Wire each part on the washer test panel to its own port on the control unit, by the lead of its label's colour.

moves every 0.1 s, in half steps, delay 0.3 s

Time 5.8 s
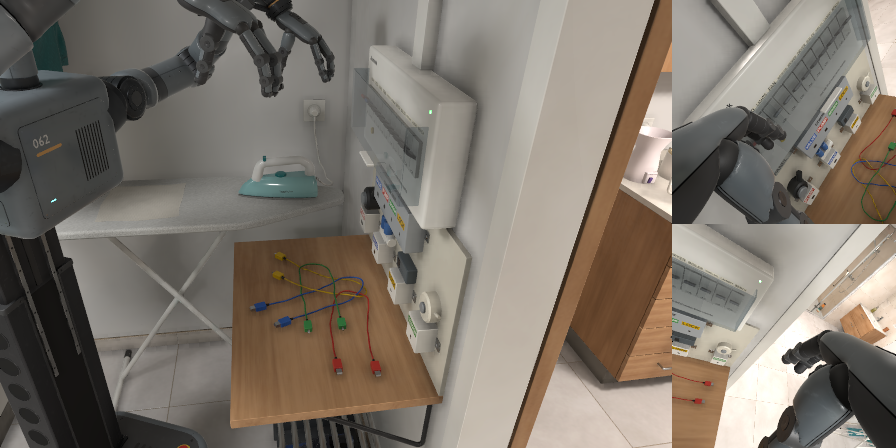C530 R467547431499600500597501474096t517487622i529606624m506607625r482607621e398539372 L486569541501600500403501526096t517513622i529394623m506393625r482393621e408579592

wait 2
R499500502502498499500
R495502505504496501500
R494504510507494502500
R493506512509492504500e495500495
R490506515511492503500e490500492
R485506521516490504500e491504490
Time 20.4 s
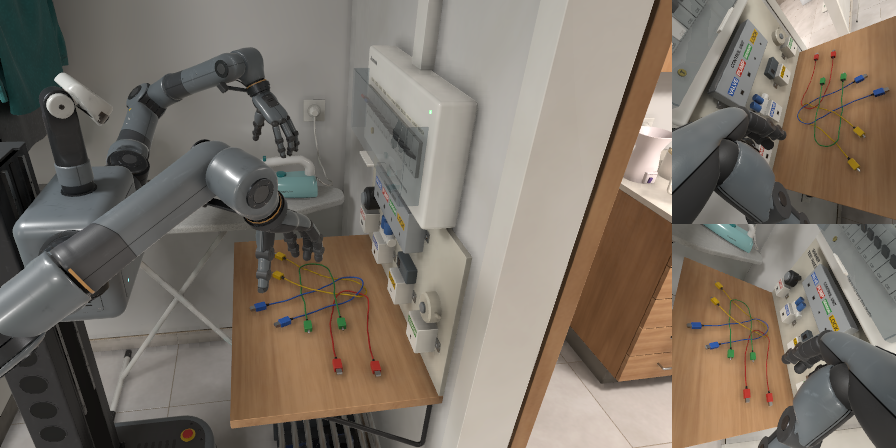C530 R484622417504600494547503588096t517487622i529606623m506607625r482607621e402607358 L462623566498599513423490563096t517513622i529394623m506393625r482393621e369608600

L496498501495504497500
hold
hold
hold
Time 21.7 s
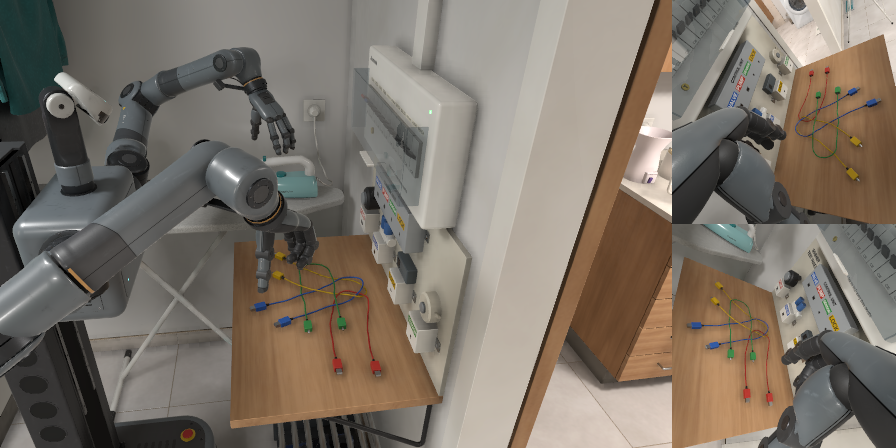C530 R484622417504600494547503588073t517487622i529605624m506549591r487546596e402607358 L460622566502600507428497569096t517513622i529394623m506393625r482393621e365606599

R503506503499502498500t500503501i499492502
R516528514494514493500t500508502i499486502r500501497
R530550527487526489500t500511502i499484501
R536562534484530486500t500510501i499489500
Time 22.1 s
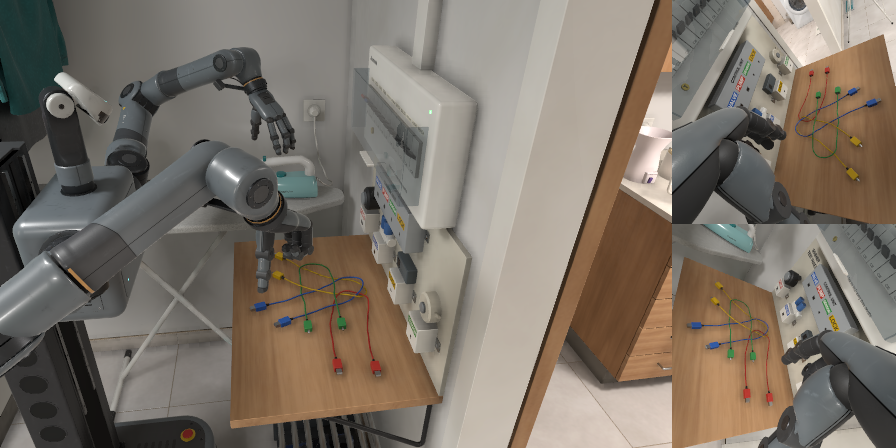C530 R484622417504600494547503588071t517487622i529605624m506544575r487540569e402607358 L460622566502600507428497569096t517513622i529394623m506393625r482393621e365606599

R539564535485530483500t500512500i499490500
R539564535485530483500t500510500i499489500
R538562533485530481500t500510500i499489500
R538562533485530481500t500511500i499489500
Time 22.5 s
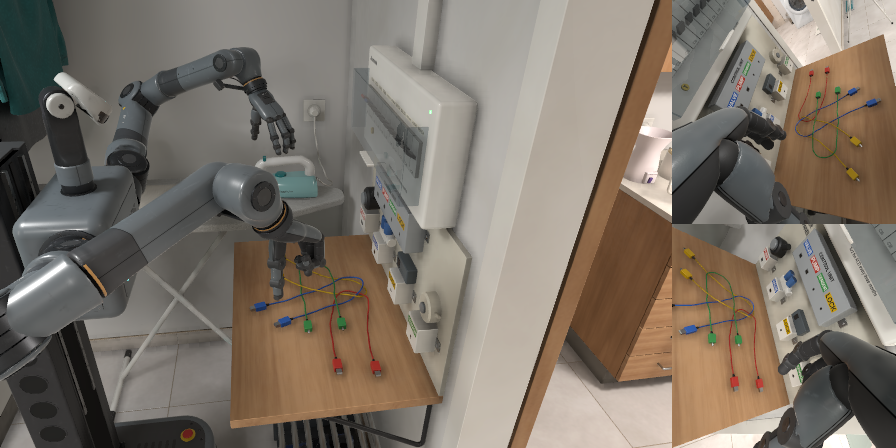C530 R491633422510598483563507578050t517499624i527588625m506544575r487541567e404607358 L460622566502600507428496569096t517513622i529394623m506393625r482393621e365606599

R537564536487530483500t500509500i500495500
R539564537485530483500t500508500i500494500
R539564537485530483500t500508500
R541564534485530483500t500499500i500498500e583534539
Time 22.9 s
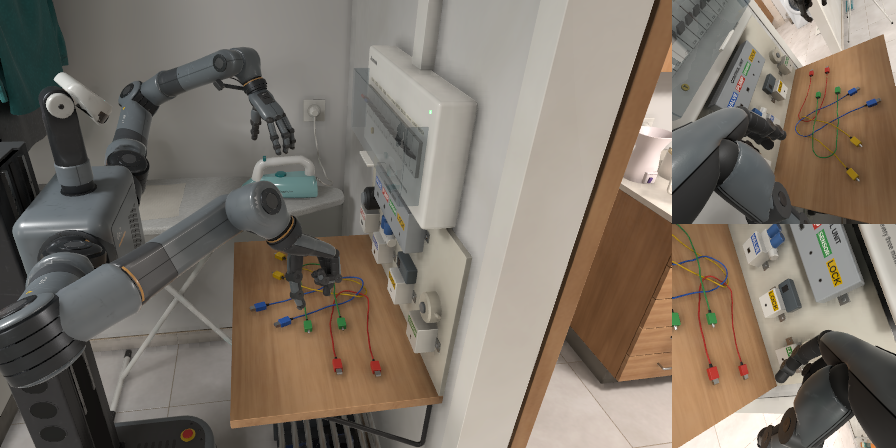C530 R499646429516594469579507560031t517511624i526575625m506544575r487541567e414610360 L460622566502600507428497569096t517513622i529394623m506393625r482393621e365606599

R540564533485530481500t500505499i499491498m500500499r500500499
R539564535485530481500t500502500i500499500m500500499r500499500
R539566535485532483500t500505499i500496499
R541566534485532483500t500514497i499490497m500500498r500500498
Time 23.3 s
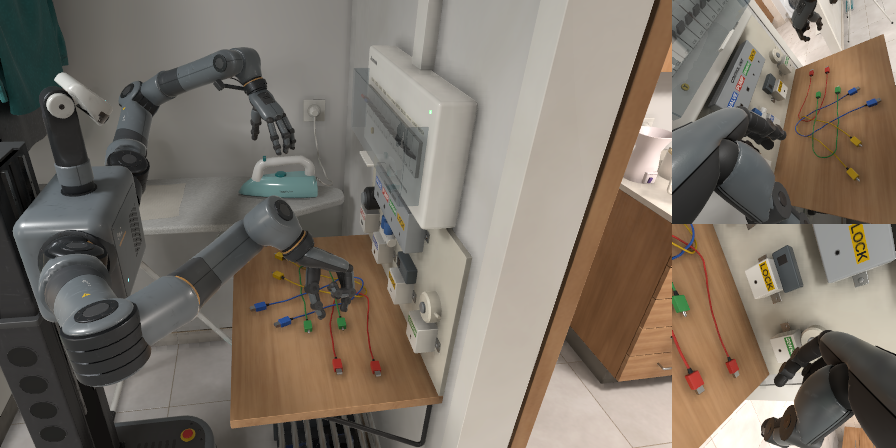C530 R508660436517588455591503540023t517517624i526571625m506544575r487541567e431617366 L461622566502600507428496569096t517513622i529394623m506393625r482393621e365606599

R540564533485530483500t499502500i500503500m500500501r500501500
R536566525483530484500t500499501m500500501e554540576
R536568517484528486500r500500501e544538577
R533564507486526485500
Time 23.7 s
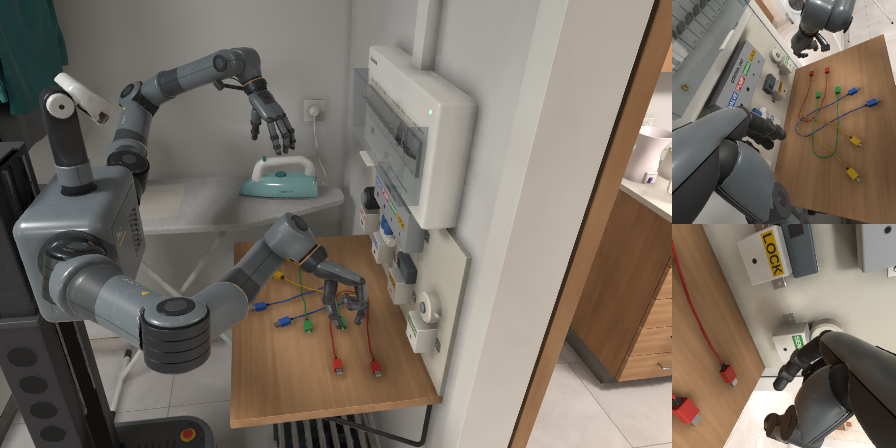C530 R517674443515580442598494517010t517526622i525562623m506544574r487540566e449627381 L461622566502600507428496569096t517513622i529394623m506393625r482393621e365606599

R525556499488522487500
R513532496493514491500
hold
R499500498
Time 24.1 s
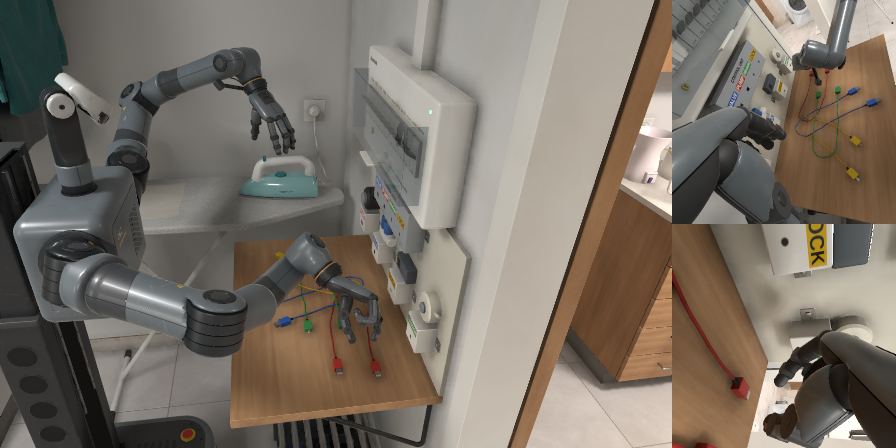C530 R524688446509571430599485497018t517523624i526570625m506544575r487540567e458636397 L461622566502600507428496569096t517513622i529394623m506393625r482393621e365607599

hold
R500500500
hold
R511512495
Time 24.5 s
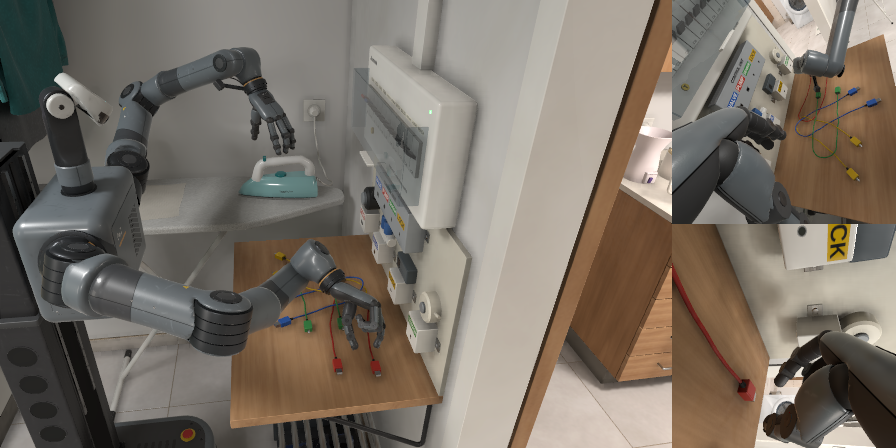C530 R525691445508570429598482494018t517522624i526570625m506544575r487540567e460639401 L460622566502600507428497569096t517513622i529394623m506393625r482393621e365607599

R527528484500498500500
R532540479
R525542485
R514538492
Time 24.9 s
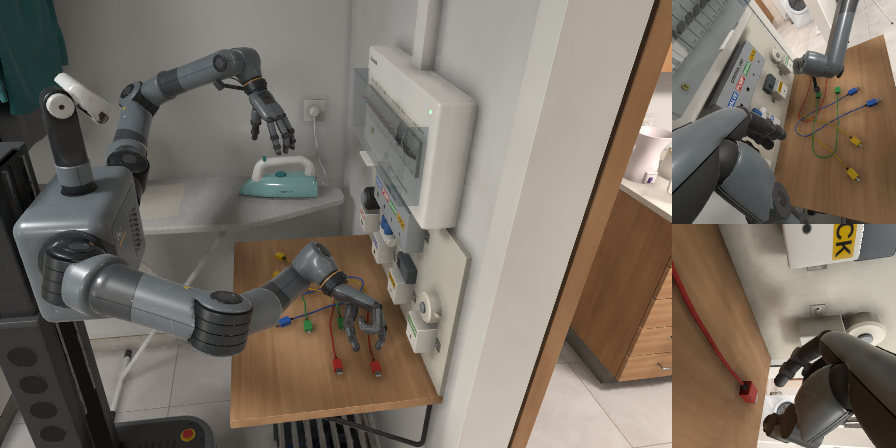C530 R527693444508570429598482494018t517522624i526570625m506544575r487540567e460639401 L460622566502600507428497569096t517513622i529394623m506393625r482393621e365607599

R505528496
R499518498e501502504
hold
hold
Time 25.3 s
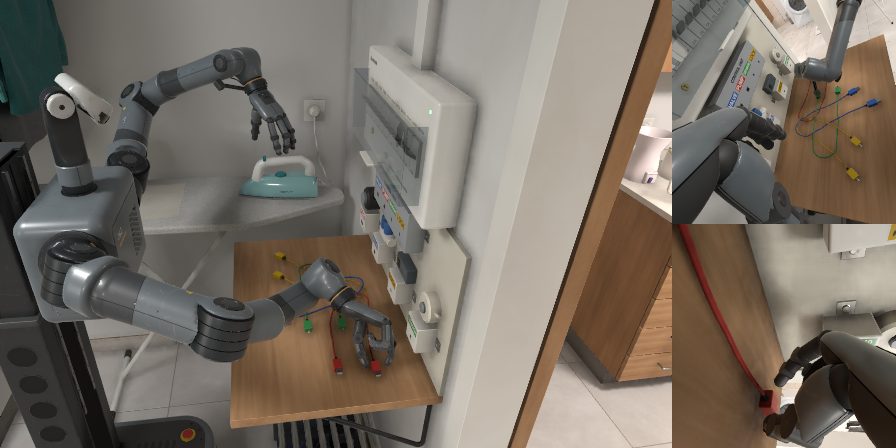C530 R532701441509569429598482494018t517522624i526570625m506544575r487540567e460643402 L461622566502600507428496569096t517513622i529394623m506393625r482393621e365607599

Rt502499500
Rt502501500
Rt502506500i500496500
R499500498t502505500
Rt502505500i500496500
Rt501504500i499496500
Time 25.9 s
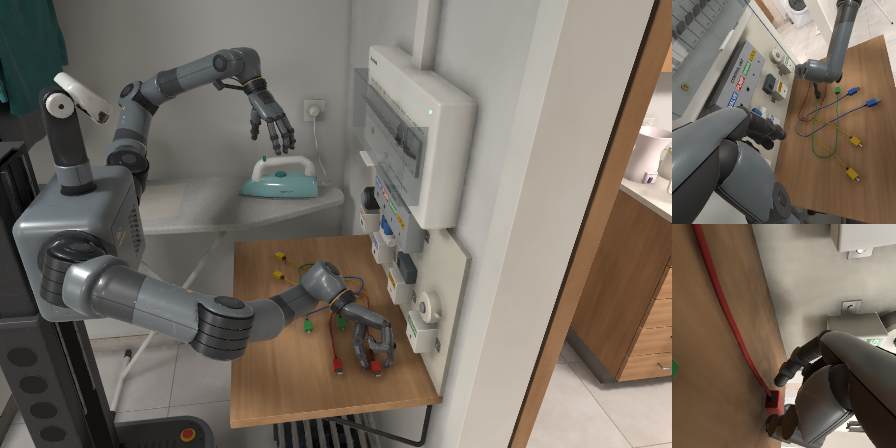C530 R532702442509569429598482495017t515523623i526570625m506544575r487540567e460643403 L460622566502600507428497569096t517513622i529394623m506393625r482393621e365606599

Rt501504500i500496500
Rt501504500i500496500
Rt501504500i500496500
Rt501500500i500499500
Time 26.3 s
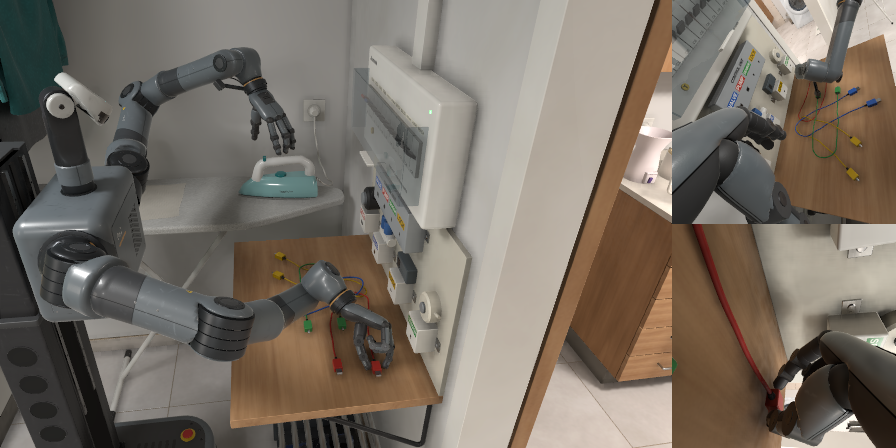C530 R532702441509570429598482495010t516528624i525566625m506544575r487540567e460643402 L460622566502600507428496569096t517513622i529394623m506393625r482393621e365606599

R497488511t501509497i499492497m500500499r500500499
R490470525t502517494i499484494m500500497r500500497
R470458543502492499500t502519493i499483493
R444456559502478499500t502510497i499490497m500500497r500500497
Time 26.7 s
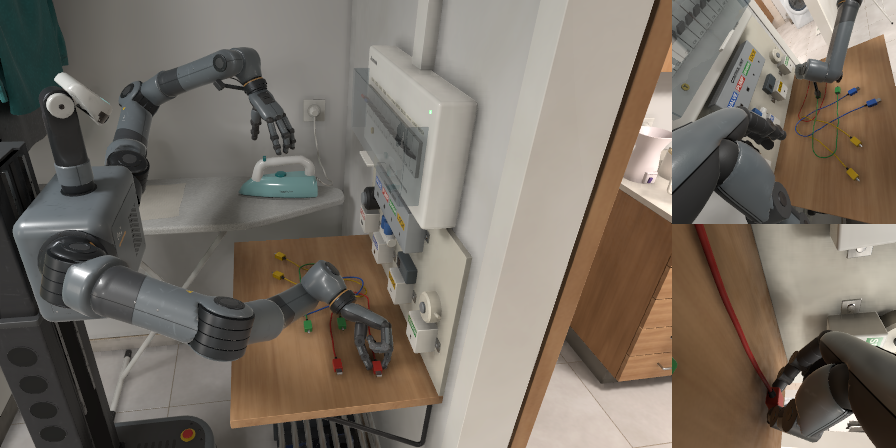C530 R532702441509569429598482495006t517531624i525563625m506544575r487540567e460643402 L460622566502600507428497569096t517513622i529394623m506393625r482393621e365606599

R426458564502470499500m500500497r500500497e498474486
R421460565502468499500t504511497i499488496m500500497r500500497
R424462569503468497500t504514496i499485494m500500497r500500497
R429466575503468497500t504517495i499482493m500500497r500500497
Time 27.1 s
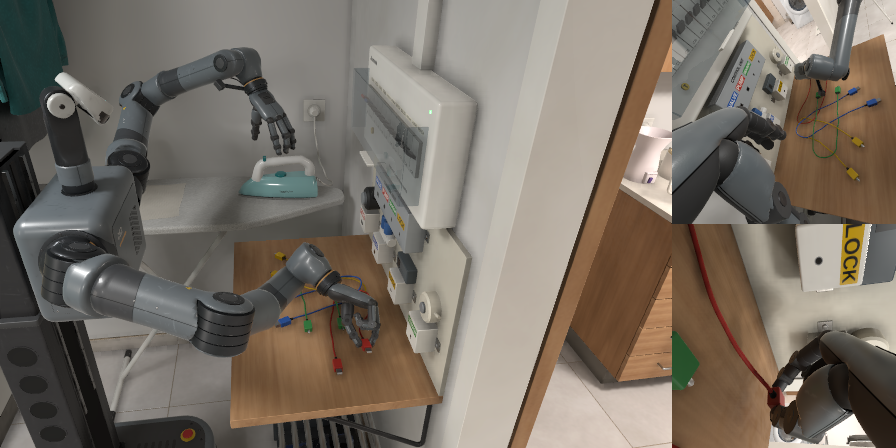C530 R523693452517570431598482505003t515533623i525562624m506544571r487540563e460641402 L461622566502600507428497569096t517513622i529394623m506393625r482393621e365606599

R438468583502466499500t504519493i498480491m500500497
R450470590502466499500t505522492i498479491m500500497r500501498e511486534
R466472596504466499500t505519493i498481492m500500497r500501498e514484544
R483478602503466497500t505511497i499488496m500500497e511486549
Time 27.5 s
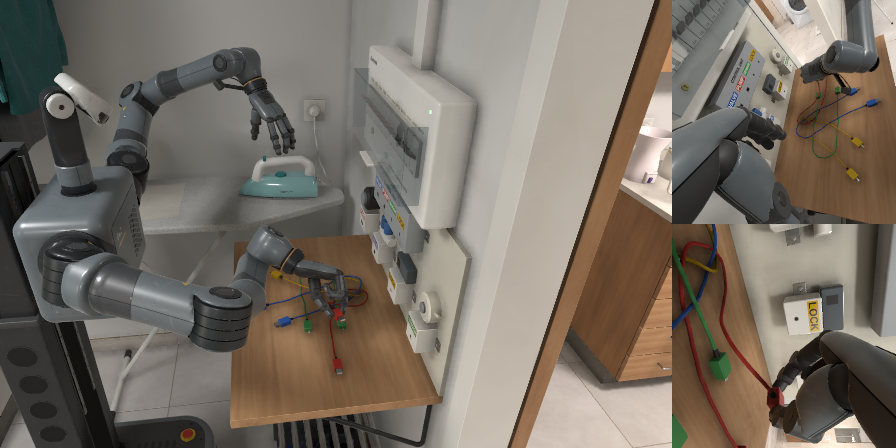C530 R507685468535571439593479529003t515533623i525561624m506544568r487540559e460637401 L460622566502600507428496569096t517513622i529394623m506393625r482393621e365607599

R495482603503466497500t505508498i499491497m500501498r500501498
R503484603504466499500t505511497i499488496
R506484604504468499500t504514495i499485494r500501499
R508486604503468497500t503518494i498483493e504490553
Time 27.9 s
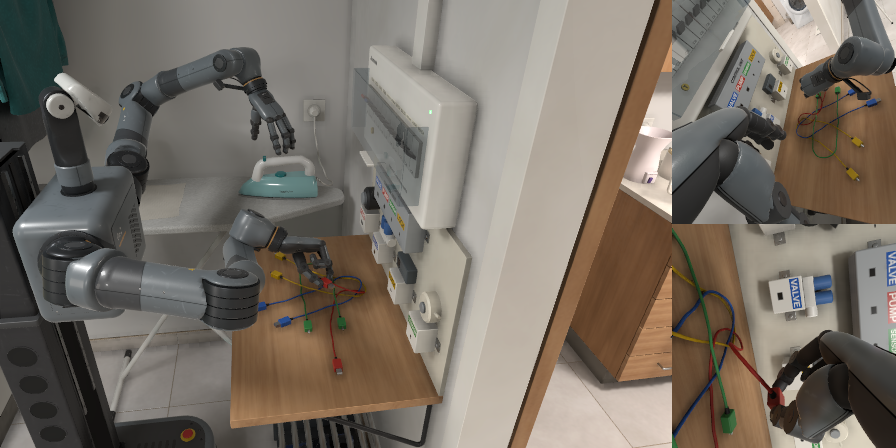C530 R502680491551571452582477552003t515533623i525561624m506544564r487541557e462634410 L460622566502600507428496569096t517513622i529394623m506393625r482393621e365607599

R508486604503466497500t504520493i499481492
R508486604504466499500t504522492i498479491
R510486603504468499500t505523491i498478490
R512486603506468498500e499494548
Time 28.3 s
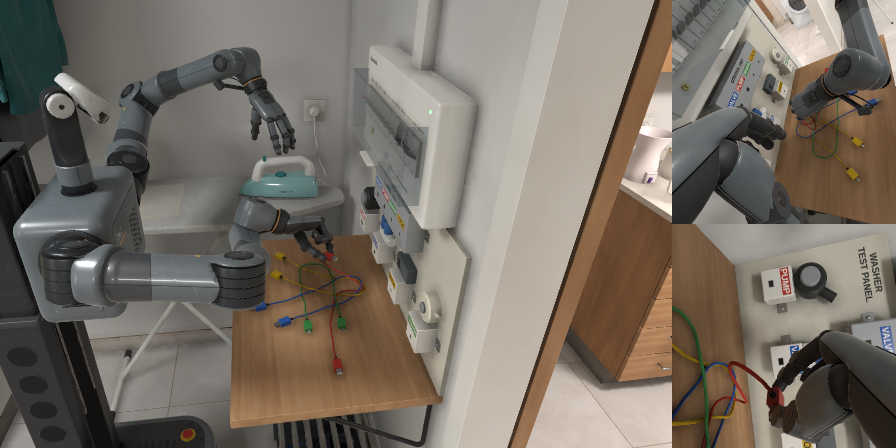C530 R503676514562571467567475570003t515533623i525561624m506545563r486542556e464633422 L461622566502600507428496569096t517513622i529394623m506393625r482393621e365607599

R510486603506466498500t507522492
R510484603503466497500
R510486603503466497500
R512486603504466499500e487500558
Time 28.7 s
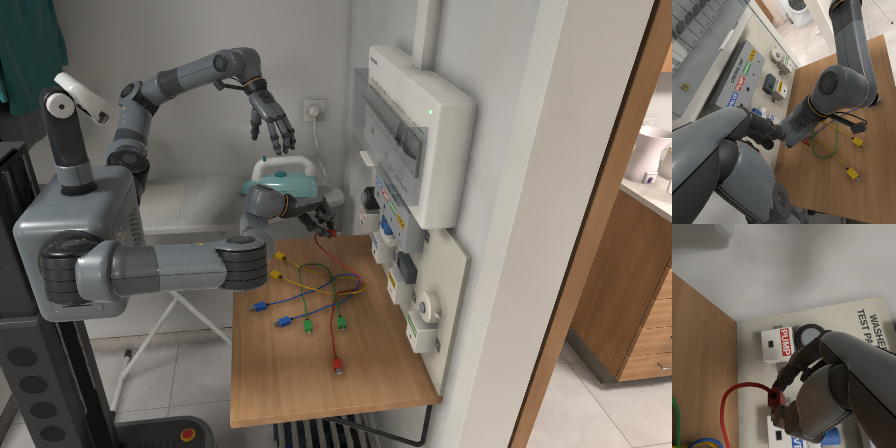C530 R505673538568571484548472583002t514534622i525561624m506545563r486543556e463632434 L461622566502600507428496569096t517513622i529394623m506393625r482393621e365606599

R525492584504468499500e486502545
R544498554506472498500e493508529
R542502526504480499500
R522502506
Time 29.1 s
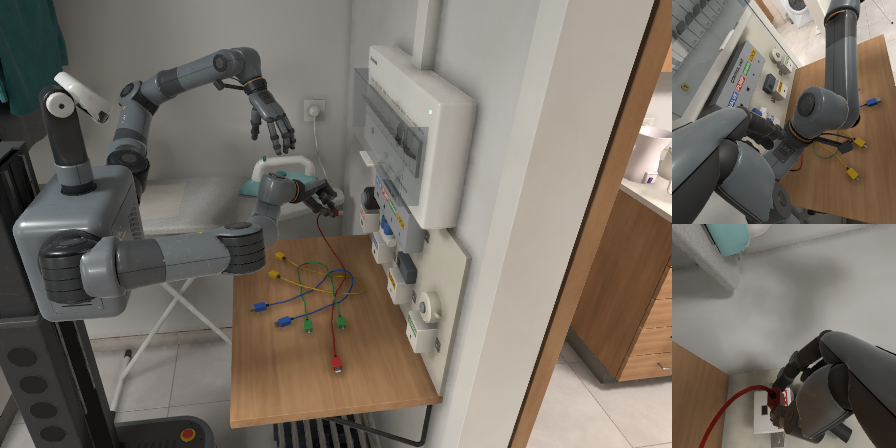C530 R507670561571571503526471592003t515534623i525561624m506545563r486543556e461632446 L461622566502600507428496569096t517513622i529394623m506393625r482393621e364606599

R508500498502498499500
Rt507515495i499484494
Rt506508498i499490497
hold
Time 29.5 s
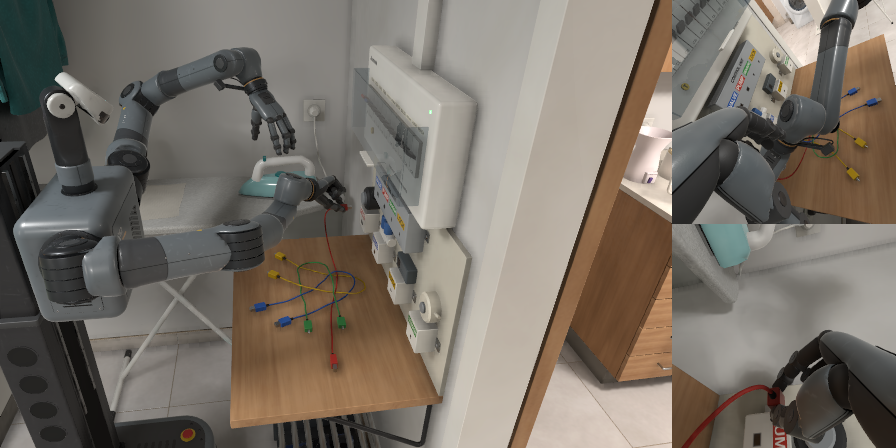C530 R513671567570570512515469594003t515534623i525561624m506545563r486543556e459633451 L461622566502600507428496569096t517513622i529394623m506393625r482393621e365606599

hold
R510514491496494501500t503510497
R518526483492490502500
R523532479490488503500
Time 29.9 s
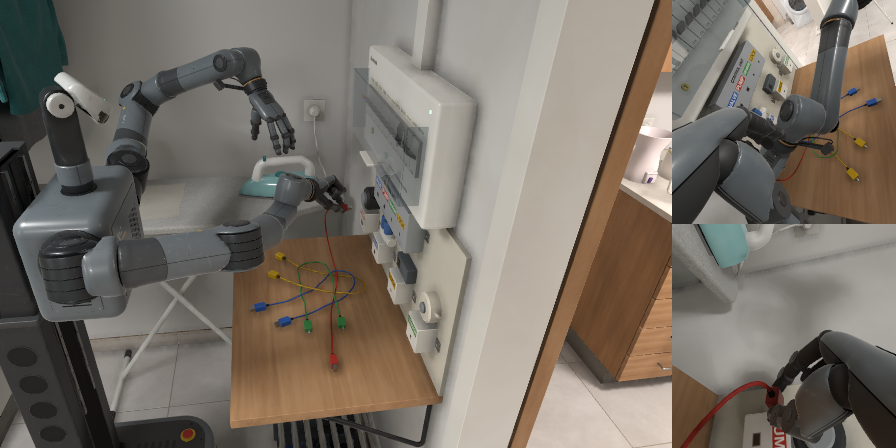C530 R514670567570570513514468594005t517532623i525561625m506545563r486543556e459633450 L461622566502600507428497569096t517513622i529394623m506393625r482393621e365606599

R521532480490486503500
R520528482492488502500
R517522485494492502500
R510512491496494501500
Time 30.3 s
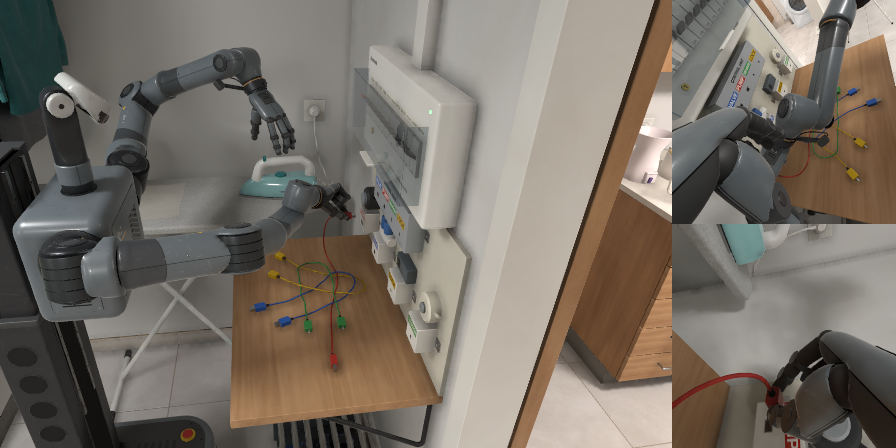C530 R517676563569571514508474596005t518532623i525562625m506545563r486543556e460633448 L461622566502600507428497569096t517513622i529394623m506393625r482393621e365606599

hold
hold
hold
R498500501497498497500
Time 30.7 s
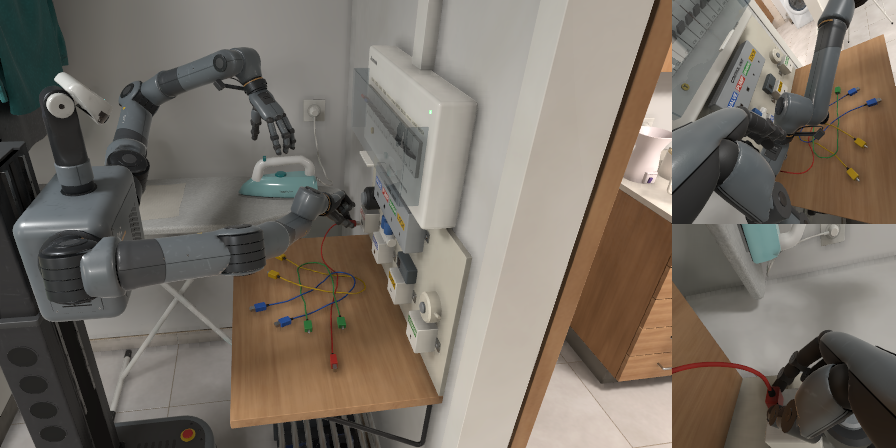C530 R521680561567572515502478597005t518532623i525562625m506545563r486543556e460633447 L461622566502600507428497569096t517513622i529394623m506393625r482393621e365606599

R498500501494494493500
R500500500496494495500t501510497
R502500501
R506500500
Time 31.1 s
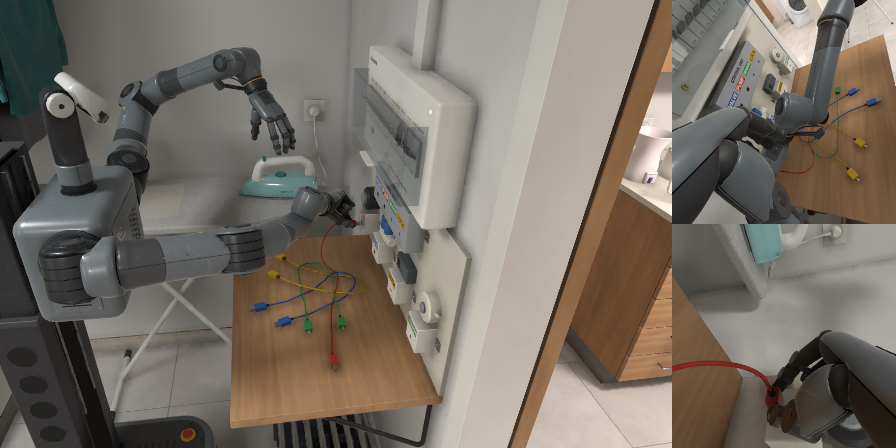C530 R520680561568572515500479598005t518532623i525562625m506545563r486543556e460632447 L460622566502600507428497569096t517513622i529394623m506393625r482393621e365606599

R506498500
R508498500
R509500502
R511502501
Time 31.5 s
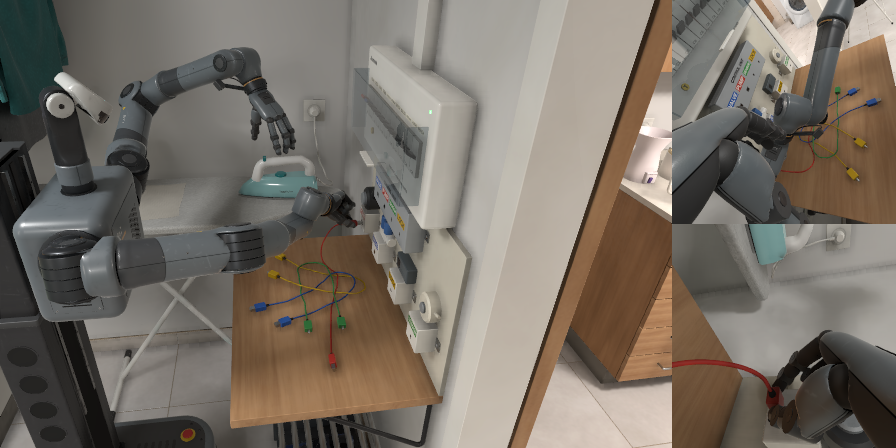C530 R521680561569571516498480598004t516532623i525561625m506545563r486543556e460632447 L460622566502600507428497569096t517513622i529394623m506393625r482393621e365606599

R512502499
Rt502513496i499488495
Rt502515495i499485494
R508502498t503518494i499483493
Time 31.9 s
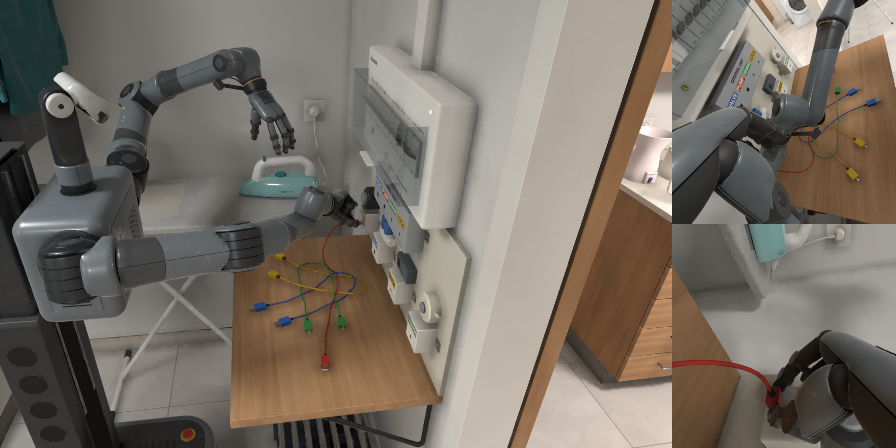C530 R523680561569571516498480598005t517532623i525561624m506545563r486543556e460632448 L460622566502600507428497569096t517513622i529394623m506393625r482393621e365606599

Rt503521493i499481492
Rt503524491i498478490
R516502498
R522506498
R526506495
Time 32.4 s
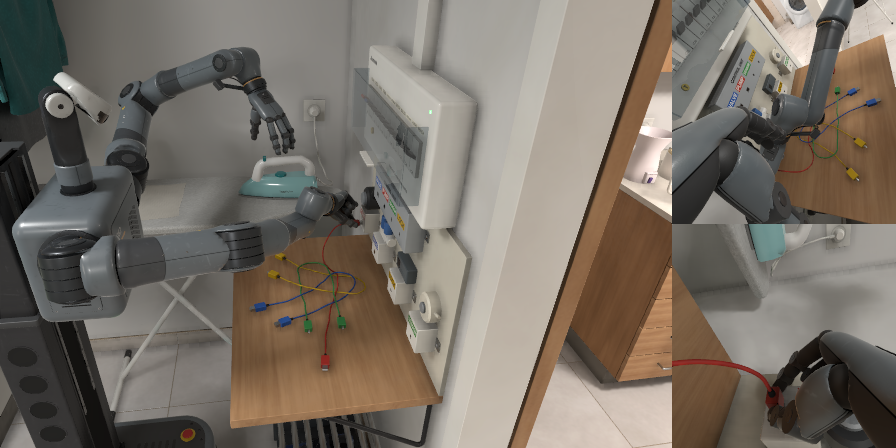C530 R523680561569571516498480598004t517532623i525561624m506545563r486543556e460632449 L460622566502600507428497569096t517513622i529394623m506393625r482393621e364606599

R528508494
R530508496
R528508494
L508502500500502500500
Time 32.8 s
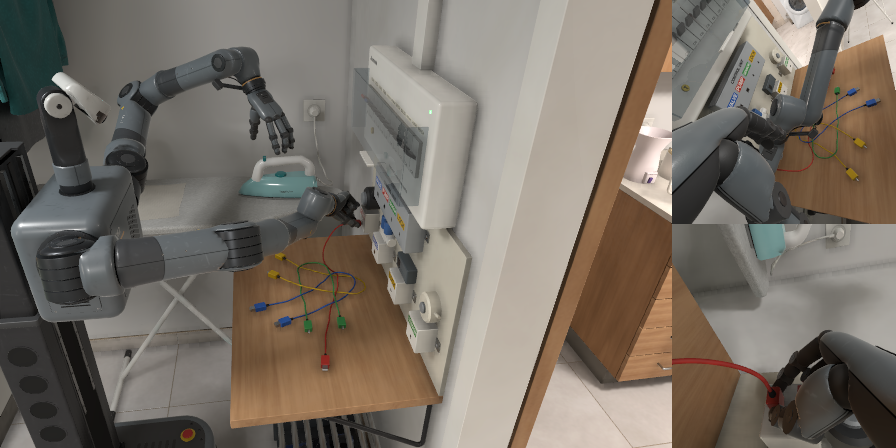C530 R524680561569571517497480598003t516533623i525560624m506545563r486543556e459632450 L460621565502600507428497569096t517513622i529394623m506393625r482393621e364606599

R521508492
R512504497
R502500499
R502500499
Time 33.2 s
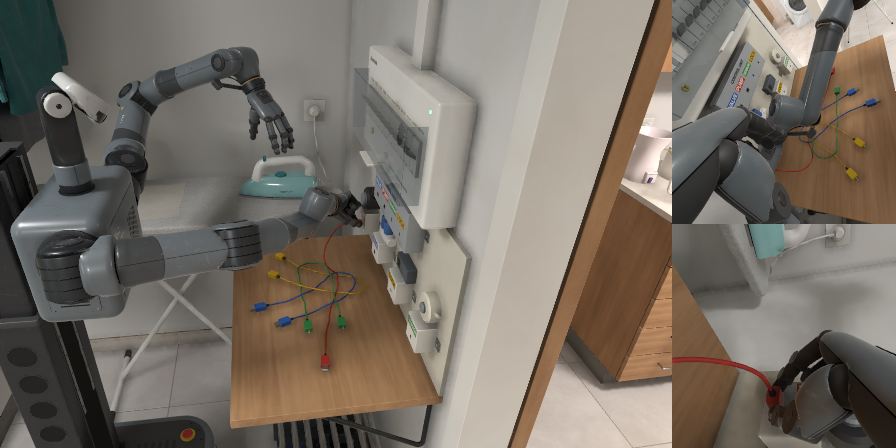C530 R525680562569571517497480598003t516533623i525561624m506545563r486543556e459633450 L460621566502600507428497570096t517513622i529394623m506393625r482393621e365606599

R502500499
R502500499 L498500501
hold
Rt504518494i499483493
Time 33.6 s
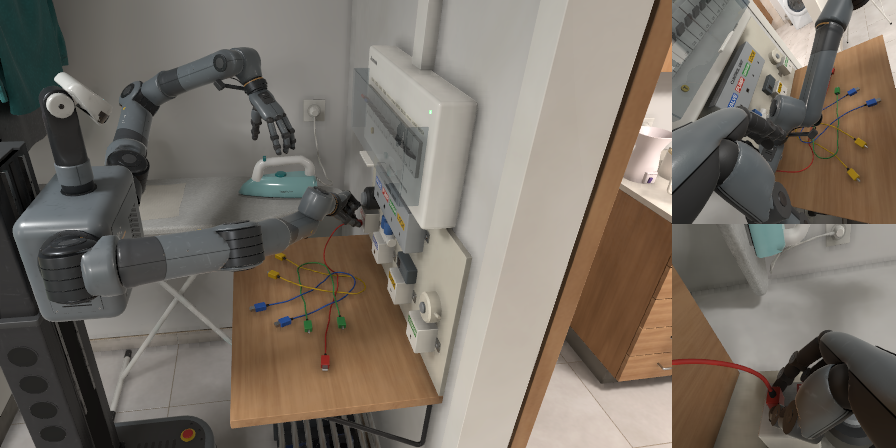C530 R525680562569571516498480598003t516533623i525560624m506545563r486543556e459632450 L461622566502600507429497570096t517513622i529394623m506393625r482393621e365606599

Rt501506498i499494498
Rt500499500i500501500
Rt500499500i500501500
Rt500498500i500502500
R502500499t500498500i500502500
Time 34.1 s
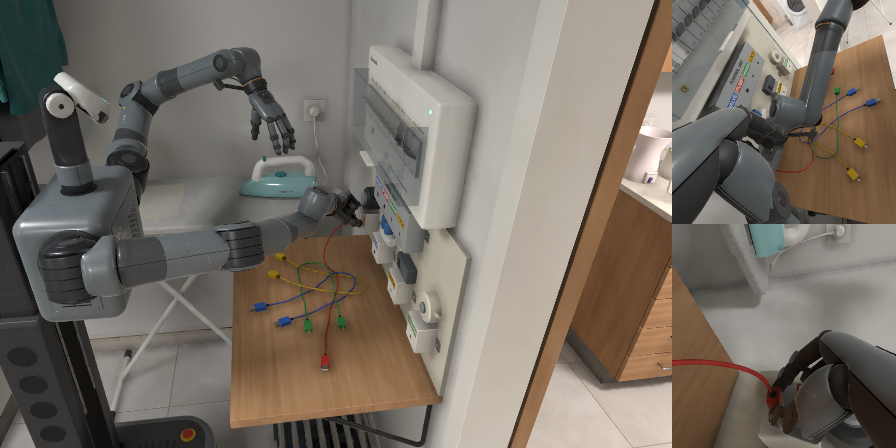C530 R525680562569571516498480598004t516532623i525561624m506545563r486543556e459632450 L461622566502600507429497570096t517513622i529394623m506393625r482393621e365606599

Rt500493500i500506500m500500502r500499502
Rt501493500i501507500m500499506r500499505
Rm500498507r500498508
Ri500502501m500499507r500498506
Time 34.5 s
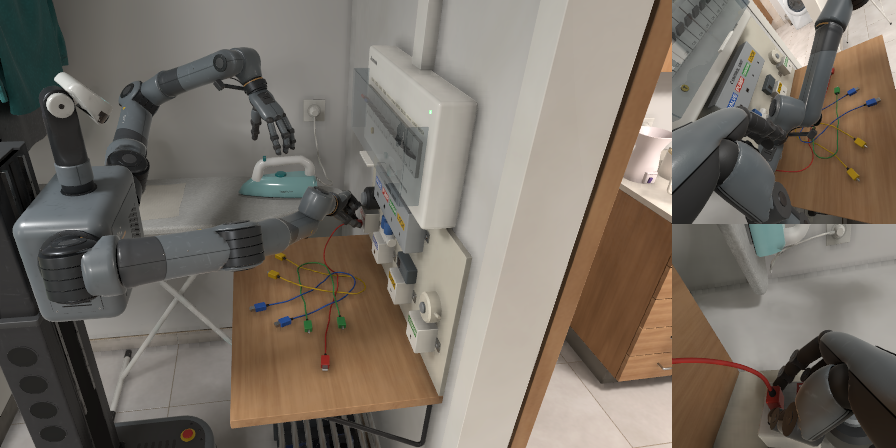C530 R525680562569571516498480598008t516529623i525564624m506545563r486542556e459632450 L461622566502600507429497570096t517513622i529394623m506393625r482393621e365606599

Rt501499501m500500506r500499505
Rr500500503
R498498499
R482486497
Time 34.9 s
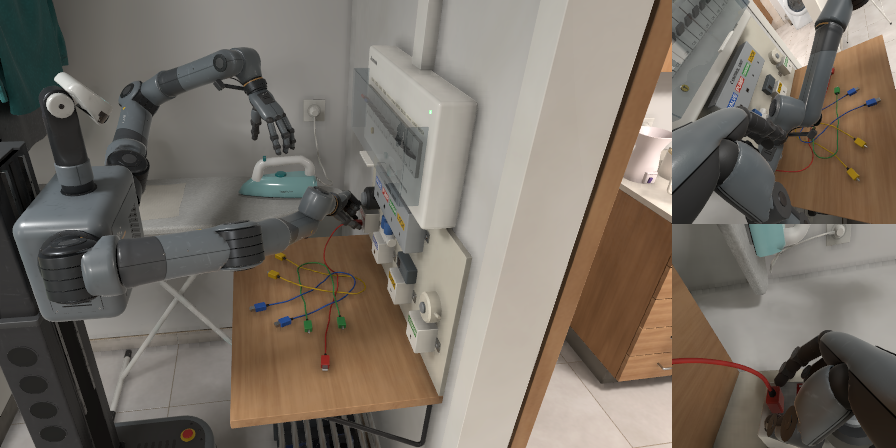C530 R525680562569571516498480598017t516523623i526570625m506543571r487540564e459632450 L461622566502600507429497570096t517513622i529394623m506393625r482393621e365606599

R467470494499502498500m500500501r500500501
R462460490500516500500i500501500e504466484
R464458481501530502500e501464489
R475476461501534502500e504476484
